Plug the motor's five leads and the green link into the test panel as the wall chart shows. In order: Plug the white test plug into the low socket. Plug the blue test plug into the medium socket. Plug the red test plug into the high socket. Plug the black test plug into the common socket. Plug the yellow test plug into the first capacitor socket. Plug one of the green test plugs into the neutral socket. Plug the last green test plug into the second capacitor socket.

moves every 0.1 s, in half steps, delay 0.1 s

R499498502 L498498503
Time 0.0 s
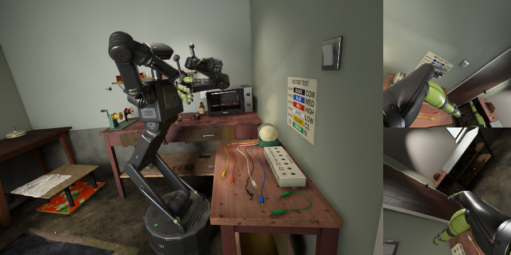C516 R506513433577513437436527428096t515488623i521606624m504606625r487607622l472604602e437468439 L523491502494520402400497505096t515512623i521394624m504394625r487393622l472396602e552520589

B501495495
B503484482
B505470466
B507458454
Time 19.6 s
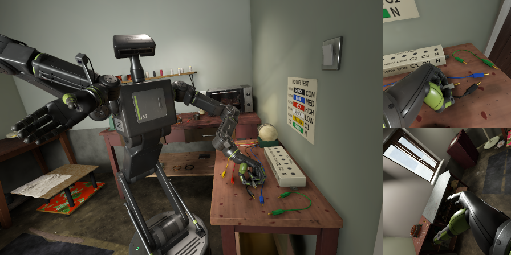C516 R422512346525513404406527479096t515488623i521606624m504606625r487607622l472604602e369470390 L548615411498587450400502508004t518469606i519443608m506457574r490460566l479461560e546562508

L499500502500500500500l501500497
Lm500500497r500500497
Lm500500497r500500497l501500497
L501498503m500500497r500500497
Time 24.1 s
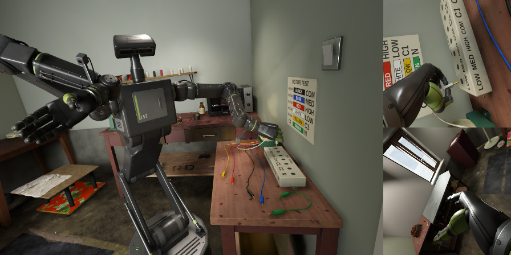C516 R423512346525513404406527479096t515488623i521606624m504606625r487607622l472604602e369470390 L598595470572559536455500589001t518466606i518444608m506456567r490459560l479460554e553532543

L497506501
L497506501
L499504502
L499502502
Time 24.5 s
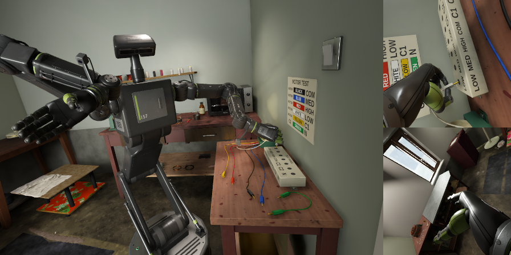C516 R422512346525513404406527479096t515488623i521606624m504606625r487607622l472604602e369470390 L598597470572559536455500589001t518466606i518444608m506456567r490459560l479460554e553532542

hold
hold
hold
L494496498
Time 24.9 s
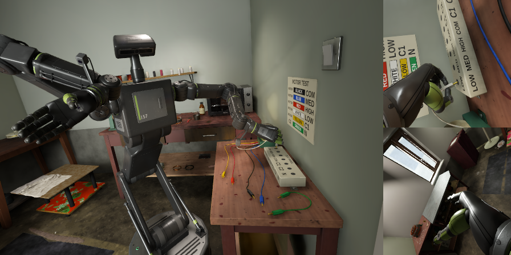C516 R422512346525513404406527479096t515488623i521606624m504606625r487607622l472604602e369470390 L598598470572559536455500589001t518466606i518444608m506456567r490459560l479460554e553533542

L491496496
L489498495
L489498495
L488498497
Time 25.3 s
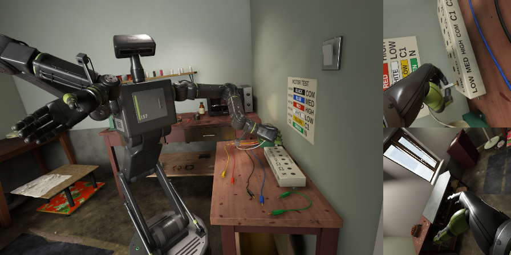C516 R423512346525513404406527479096t515488623i521606624m504606625r487607622l472604602e369470390 L596598469572559536455500589001t518466606i518443608m506456567r490459560l479460554e553533542

L489498498
hold
hold
hold
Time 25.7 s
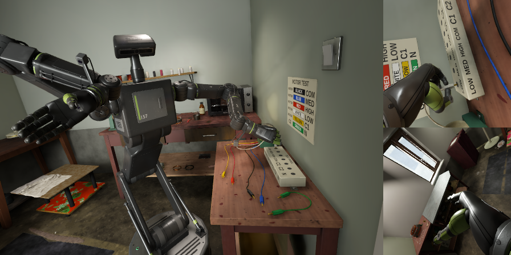C516 R423512346525513404406527479096t515488623i521606624m504606625r487607622l472604602e369470390 L595598469572559536455500589001t518466606i518443608m506456567r490459560l479460554e553533541

L497500501t499496498i501506496m500500501r500500501
L497506501t500493497i502509495m501500500r500500499l500500499
L497510501t500492496i502510494m500499498r499499498l500499498
L497512501t501491496m500500497
L497508501t502489494i502511493m500500497r500499498l500499498
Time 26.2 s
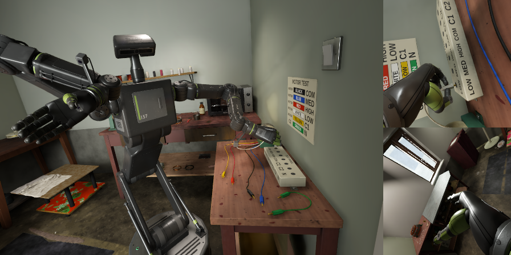C516 R422512346525513404406527479096t515488623i521606624m504606625r487607622l472604602e369470390 L595599469572559536455500589001t516466607i519443608m507456566r490459559l478460553e554534540

L499506502t503487493i503513492m500499498r500499498
L498504503t503485491i503514491
Lt503483490i503516490m500499499
Lt504481489i504517489
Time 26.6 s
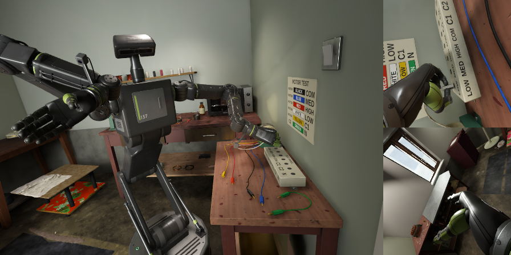C516 R422512346525513404406527479096t515488623i521606624m504606625r487607622l472604602e369470390 L595600468572559536455500589002t516466607i519443608m506455563r490457557l478459552e554534540

Lt504481488i504518488
hold
Lt505480487
L496504502
hold
L498508503
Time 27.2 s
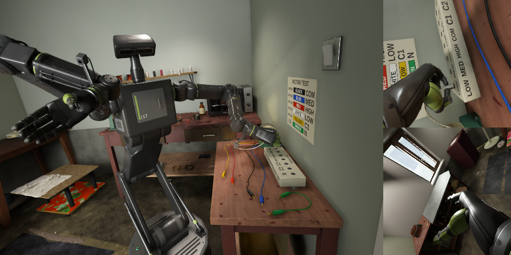C516 R422512346525513404406527479096t515488623i521606624m504606625r487607622l472604602e369470390 L595600468572559536455500589002t516466607i519444608m506455563r490457557l478459551e554535540

L498510503
L497512505
L497512505
L497516505
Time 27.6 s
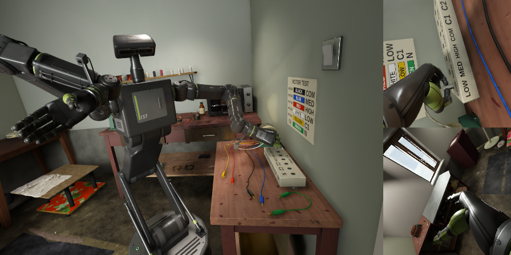C516 R422512346525513404406527479096t515488623i521606624m504606625r487607622l472604602e369470390 L595601468573559536455501589002t515466607i519444608m506455563r490457557l478459551e554535540

L497520505
L497520505
hold
hold
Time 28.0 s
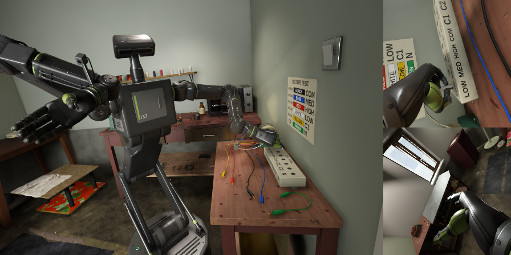C516 R422512347525513404406528479096t515488623i521606624m504606625r487607622l472604602e369470390 L595602468573558536455501589002t514466607i519443608m506455563r490457557l478459551e554535539

L497512505
L497506505
L498500503
L498496503
L498494503
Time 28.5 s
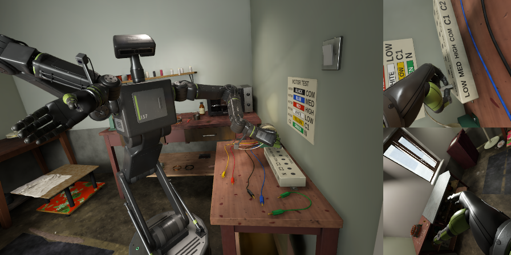C516 R422512346525513404406527479096t515488623i521606624m504606625r487607622l472604602e369470390 L595602468572559536455500589002t515466607i519444608m506455563r490457557l478459551e554535540

L499492502
hold
hold
L497494501t503485491i503514491
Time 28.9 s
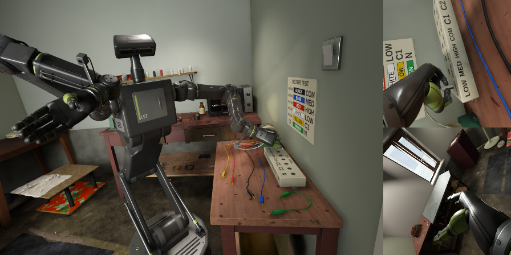C516 R423512346525513404406527479096t515488623i521606624m504606625r487607622l472604602e369470390 L595601469572559536455500589002t515466607i519444608m506455563r490457557l478459551e554535540

L498496499t501495497i501505497
L498498499t500501500i500499500
L496498499t500504501i500497500
L489494495t499506501i499494500
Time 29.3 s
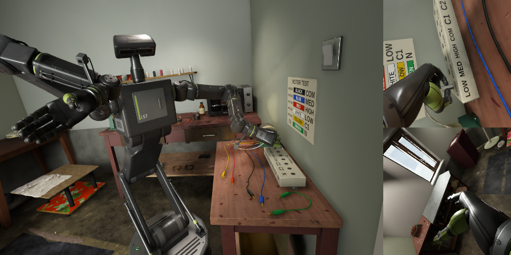C516 R422512347525513404406527479096t515488623i521606624m504606625r487607622l472604602e369470390 L595601468572559536455500589003t516467607i519443608m506455563r490457557l478459551e554535540

L479490488t501507501i499491500m500501505r500501502l500501502
L466484472499498502500t501503499m500502507r500502506l501502505e508500474
L452480453494496506500m500502507r500502506e510502459
L441480434481490514500t501499499i500499500m500500506r500501503e511508447
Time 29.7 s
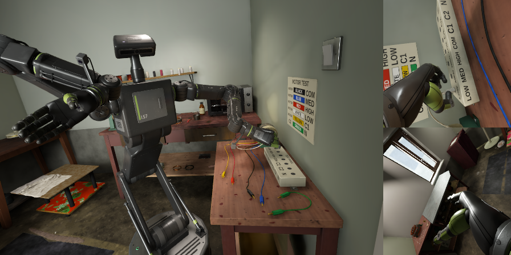C516 R423512347525513404406527479096t515488623i521606624m504606625r487607622l472604602e369470390 L590599464571560536454500589013t516473607i518434608m506456568r490459560l478460555e554535537

L437484422470484523500t501499499m500500505r500500502l500500502e508514441
L441486415466482530500r500500502l500500502e507512440
L447488417465480532500
L452490420463480531500r500500502l500500502
